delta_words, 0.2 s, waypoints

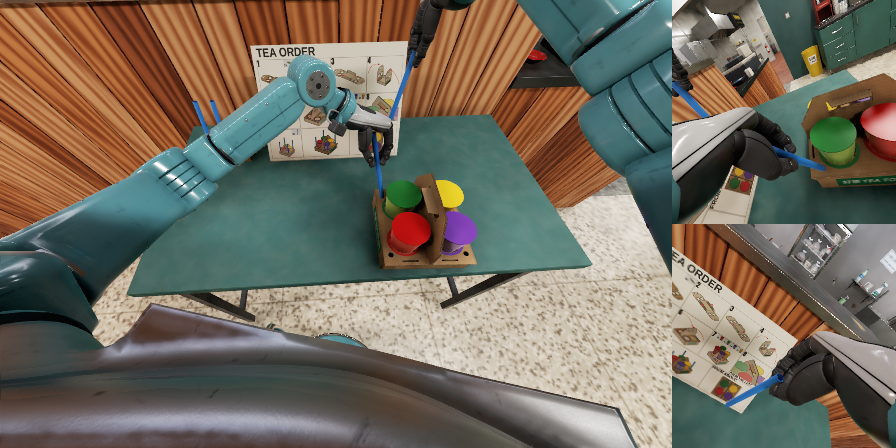R 170 227 547, -9 99 5, 2 -4 100, 6, tips 15 35 125, 24 57 126, 6 55 125. L 95 376 396, 19 97 -17, -89 10 -45, 6, tips 15 -36 125, 24 -57 126, 7 -56 125. Base. Camera 534, 0 86 51, 100 0 0

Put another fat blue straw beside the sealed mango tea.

R close 3t500501499i499497499m500500500 L right 10 up 3 near 10 tipaway 5 tipleft 5 close 2t501498499i499502499m500501500 B500500500
